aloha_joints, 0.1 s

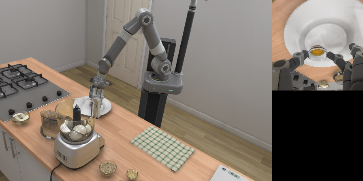R joints 62 23 -9 128 37 15 -138, 255 -466 65, 19 -28 -94, 89 46 5, 53, tips 0 -39 175, 30 97 176, 0 37 178, -30 96 176. Torso joints 834. Camera 1639 -170 957, -87 1 -49, -6 99 12
[1.088, 0.405, -0.149, 2.232, 0.640, 0.258, -2.417, 0.35, 0.000, -0.039, 0.175, 0.030, 0.097, 0.176, 0.000, 0.037, 0.178, -0.030, 0.096, 0.176, 0.834]

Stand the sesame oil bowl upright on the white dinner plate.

[1.158, 0.438, -0.073, 2.237, 0.696, 0.203, -2.460, 0.25, 0.000, -0.027, 0.174, 0.030, 0.096, 0.176, 0.000, 0.019, 0.175, -0.030, 0.095, 0.176, 0.834]
